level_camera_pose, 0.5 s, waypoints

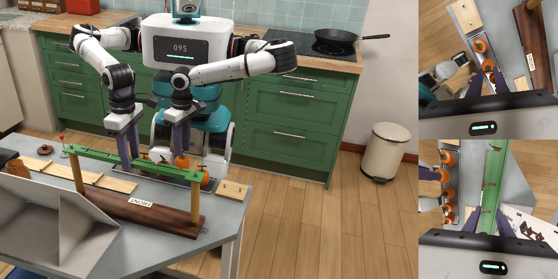R -207 599 828, 4 100 0, -30 1 -95, 44. L -70 669 998, 0 100 0, -55 0 -84, 30. Base. Camera 806, 2 53 85, 100 -3 0
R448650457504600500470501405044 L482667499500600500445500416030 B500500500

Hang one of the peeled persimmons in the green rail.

R448650457503600500470501405034 L482667499500600500445500416027
